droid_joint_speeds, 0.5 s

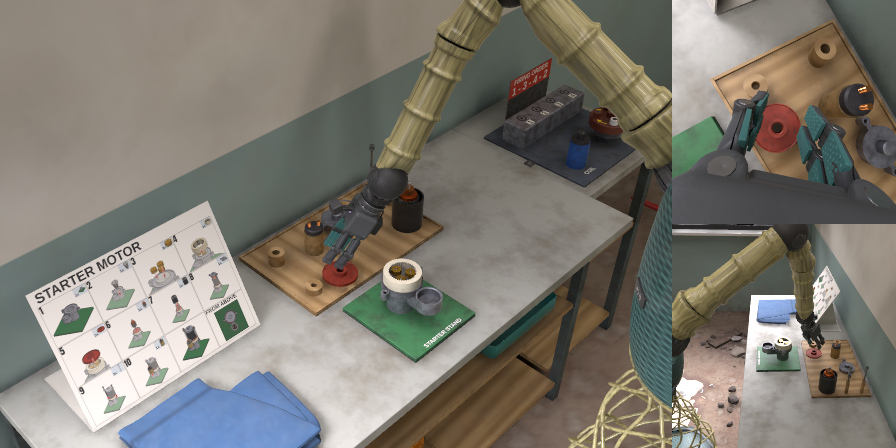R joints 134 23 5 113 48 13 110, 773 -327 84, 48 1 -88, 2 -100 0, 50. Torso joints 611. Camera 689 1177 1358, 4 -78 -62, -100 -5 0

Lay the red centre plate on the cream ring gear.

[-0.12, 0.09, 0.09, -0.03, -0.08, 0.10, 0.00, 0.55, 0.000]
